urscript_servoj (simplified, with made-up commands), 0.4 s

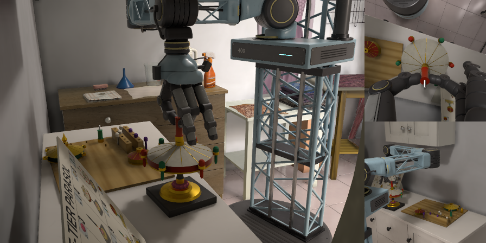R joints 29 90 91 102 -90 91 -13, 695 221 1009, 1 1 -100, 7 100 1, 12, tips 0 -20 158, 30 99 175, 0 15 160, -30 99 175. Torso joints 634. Base. Camera 1205 898 1283, -58 -76 -30, -79 61 -2
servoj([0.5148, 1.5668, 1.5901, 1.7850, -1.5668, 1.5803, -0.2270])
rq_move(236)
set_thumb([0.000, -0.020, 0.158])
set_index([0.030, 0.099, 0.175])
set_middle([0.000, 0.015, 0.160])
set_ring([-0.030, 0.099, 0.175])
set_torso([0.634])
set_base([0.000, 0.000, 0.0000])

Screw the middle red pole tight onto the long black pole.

servoj([0.5120, 1.5609, 1.5893, 1.7719, -1.5540, 1.5813, 0.4296])
rq_move(255)
set_thumb([0.000, -0.015, 0.155])
set_middle([0.000, 0.005, 0.156])
set_torso([0.632])
set_base([0.000, 0.000, -0.0006])
